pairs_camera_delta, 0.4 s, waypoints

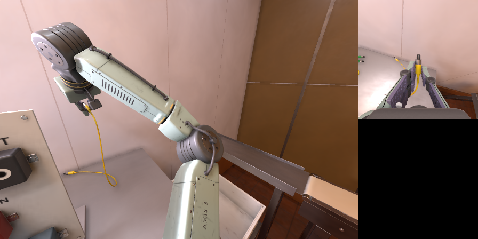R -335 -43 435, -44 42 79, 63 -49 61, 13. Base. Head -22 19. Camera 1354, 0 -94 -33

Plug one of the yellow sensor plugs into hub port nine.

position x=+76 y=-67 z=-52 rotation rx=+7.5 ry=+4.8 rz=+9.8 grip=-13 | base forward=+0 left=+0 turn_left=+0.0
